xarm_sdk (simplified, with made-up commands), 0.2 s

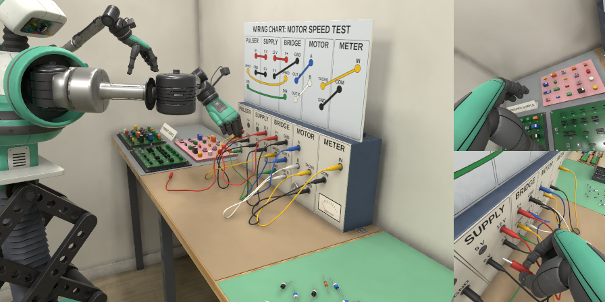R 574 -318 170, 47 5 -88, -15 -98 -14, 1, tips 16 35 124, 17 57 126, 7 45 63, -10 43 56, -22 41 51. L 512 113 353, 0 0 -100, -100 0 0, 96, tips 15 12 123, 21 -106 124, 4 -106 125, -13 -107 122, -28 -104 102. Base. Camera -320 -1164 510, 67 67 -31, 70 -71 -1
right.set_servo_cartesian([573.9, -318.4, 170.4, -171.2, -27.1, -13.0])
right.set_gripper_position(5)
right.move_thumb(16.0, 35.2, 123.6)
right.move_index(16.9, 56.6, 126.0)
right.move_middle(6.7, 45.0, 63.1)
right.move_ring(-10.3, 42.7, 55.6)
right.move_little(-21.9, 41.5, 51.1)
left.set_servo_cartesian([511.7, 112.8, 353.4, -179.8, -0.2, -90.0])
left.set_gripper_position(850)
left.move_thumb(15.1, 12.0, 123.1)
left.move_index(21.1, -105.7, 124.2)
left.move_middle(4.0, -106.2, 125.3)
left.move_ring(-12.5, -106.9, 121.6)
left.move_little(-28.1, -104.4, 102.2)
base.move(0.0, 0.0, 0.0)

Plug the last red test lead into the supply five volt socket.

right.set_servo_cartesian([584.0, -318.2, 170.4, -165.9, -20.7, -18.7])
right.set_gripper_position(4)
right.move_thumb(17.7, 45.7, 120.1)
right.move_index(18.2, 45.8, 122.1)
right.move_middle(6.7, 44.8, 63.4)
right.move_ring(-10.6, 42.6, 55.6)
right.move_little(-21.5, 41.4, 51.2)
left.set_servo_cartesian([511.9, 112.8, 353.2, -179.9, -0.2, -90.0])
base.move(0.1, 0.0, 0.0)
